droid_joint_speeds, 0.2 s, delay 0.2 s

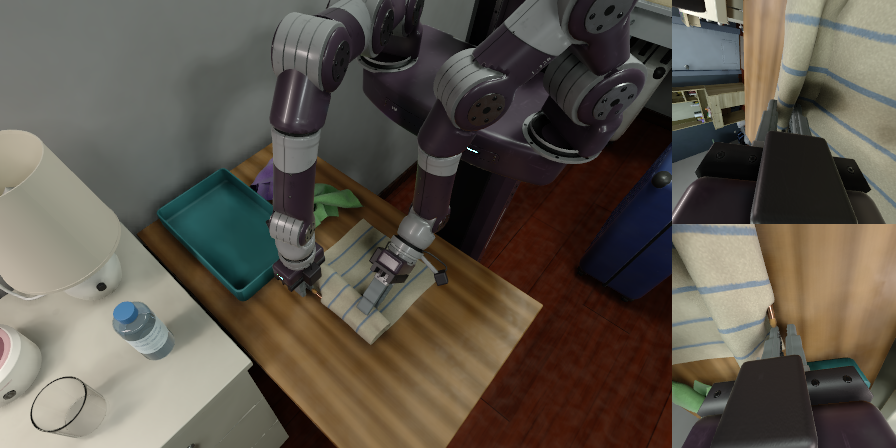R joints -17 77 -10 97 -1 16 -72, 463 -65 21, -1 -1 -100, 100 0 -1, 11. L joints -35 32 93 59 -147 55 92, 410 70 35, 78 0 -62, -62 1 -78, 20. Torso joints 808. Base. Camera 706 275 790, -43 -42 -80, -68 73 -2

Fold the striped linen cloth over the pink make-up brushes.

[-0.03, 0.01, 0.00, -0.02, 0.05, 0.01, -0.01, 0.95, 0.00, 0.00, 0.00, 0.00, 0.00, 0.00, 0.00, 0.81, 0.000, 0.000, 0.000, 0.00]
